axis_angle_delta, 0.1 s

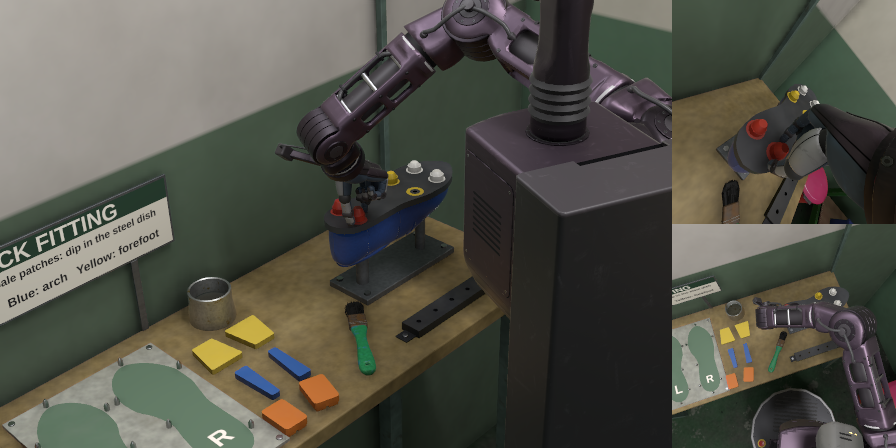R 471 81 162, 0 0 -100, 61 -80 0, 17, tips 12 19 105, 13 60 105, 6 37 59, -8 34 52, -18 32 47. Base. Camera -838 569 959, 82 -28 -50, -35 -93 -5

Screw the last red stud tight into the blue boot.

position: -0.1 -0.1 0.0; gripper: 1.7; thumb: 0.0 0.0 0.0; index: 0.0 0.0 0.0; middle: 0.0 0.0 0.2; ring: 0.0 0.0 0.3; little: 0.0 0.0 0.1
base: 0.0 0.0 0.0
